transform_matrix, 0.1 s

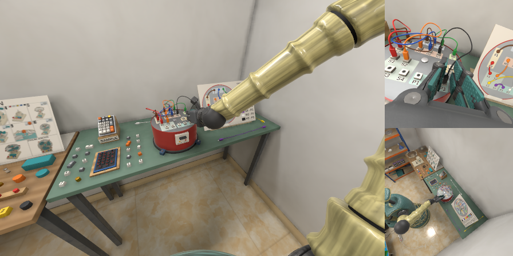R 697 -203 181, 91 8 -40, 9 -100 0, 17. Base. Head -18 34. Camera 134 -28 495, 79 -26 -56, -31 -95 0
matrix: 0.401 0.093 0.911 0.697 0.038 -0.996 0.084 -0.203 0.915 0.001 -0.403 0.181; gripper: 0.017
base: 0.000 0.000 0.000
head: -0.313 0.593

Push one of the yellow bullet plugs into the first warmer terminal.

matrix: 0.401 0.092 0.912 0.696 0.039 -0.996 0.083 -0.202 0.915 0.002 -0.402 0.182; gripper: 0.025
